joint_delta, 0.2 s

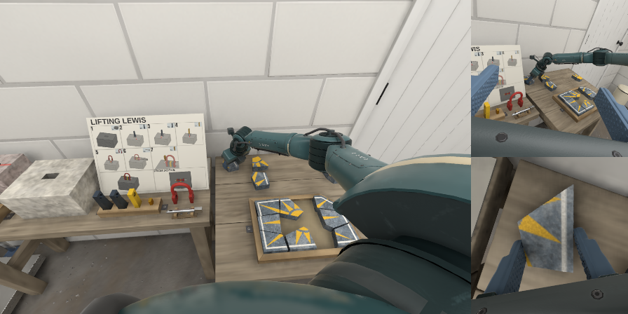R joints 59 39 -77 54 -112 48 13, 627 -350 789, 39 2 -92, 9 -100 2, 54. L joints 11 38 38 125 -60 87 -26, 344 265 1223, 36 -93 -9, -93 -37 4, 110. Torso joints 440. Base. Head -32 42. Camera 100 -44 1375, 63 -39 -67, -53 -85 0

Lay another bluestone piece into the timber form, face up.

R511521501537496519513490 L499500502501501501500500 E501500
